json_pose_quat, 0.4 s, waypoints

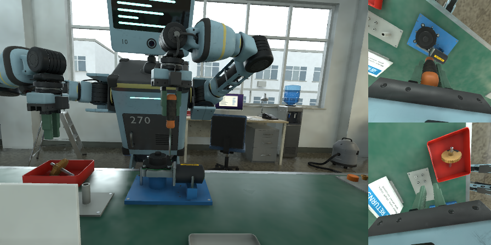R 434 -253 187, 1 0 -100, -100 2 -1, 19. L 436 97 266, -1 0 -100, -30 95 0, 29. Base. Camera 995 108 318, -99 5 -15, 5 100 4
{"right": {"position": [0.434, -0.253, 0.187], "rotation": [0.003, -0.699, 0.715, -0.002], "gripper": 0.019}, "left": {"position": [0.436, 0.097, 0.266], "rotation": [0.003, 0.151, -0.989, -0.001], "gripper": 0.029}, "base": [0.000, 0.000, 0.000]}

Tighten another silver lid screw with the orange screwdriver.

{"left": {"position": [0.438, 0.094, 0.266], "rotation": [0.002, 0.470, -0.882, -0.001], "gripper": 0.000}}
